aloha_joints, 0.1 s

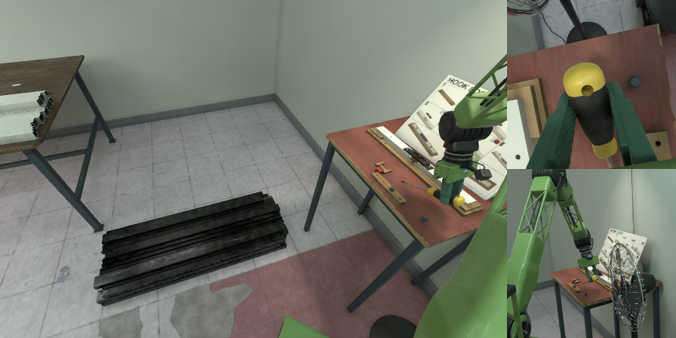R joints 4 34 116 -25 49 -32, 681 -123 930, -28 -30 -91, -73 68 0, 33. Torso joints 595. Camera 13 231 1519, 63 31 -71, 44 -90 0
[0.075, 0.585, 2.031, -0.436, 0.850, -0.553, 0.31, 0.595]

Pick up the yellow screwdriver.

[-0.018, 0.630, 1.909, -0.598, 1.165, -0.506, 0.00, 0.595]
